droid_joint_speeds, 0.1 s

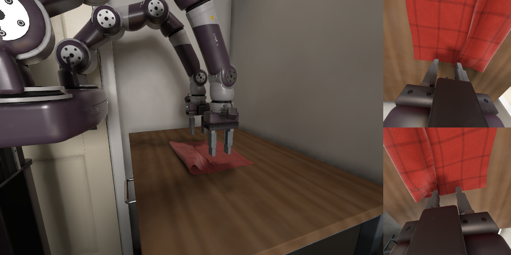R joints -15 48 13 92 0 28 -76, 474 -75 933, 0 0 -100, 100 2 0, 42. L joints -4 45 17 89 1 29 -85, 486 157 935, -1 0 -100, -100 -3 1, 42. Torso joints 802. Base. Camera 227 -560 1141, 30 92 -24, 95 -31 -1

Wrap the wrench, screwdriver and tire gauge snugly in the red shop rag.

[0.08, 0.61, -0.33, -0.92, -0.01, 0.64, -0.08, 0.55, 0.03, 0.64, -0.35, -0.92, -0.03, 0.56, -0.02, 0.55, 0.001, 0.000, 0.000, 0.00]
